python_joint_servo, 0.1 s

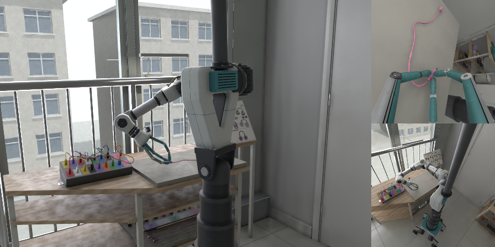R joints 89 18 -119 72 -78 107 67, 427 -182 70, -52 -52 -68, -85 38 36, 8, tips 0 -11 199, 6 4 198, -11 7 199. Torso joints 344. Base. Camera -628 870 533, 65 -74 -18, -75 -66 -1
arm.servo_j([1.560, 0.323, -2.080, 1.248, -1.356, 1.871, 1.165])
arm.gripper.move(0.008)
arm.move_thumb(0.000, -0.011, 0.199)
arm.move_index(0.006, 0.004, 0.198)
arm.move_middle(-0.011, 0.007, 0.199)
torso.move(0.344)
base.move(0.000, 0.000, 0.000)

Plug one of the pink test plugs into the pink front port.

arm.servo_j([1.551, 0.141, -2.079, 1.170, -1.418, 1.881, 1.056])
arm.gripper.move(0.000)
arm.move_thumb(0.000, -0.007, 0.198)
arm.move_middle(-0.006, 0.002, 0.198)
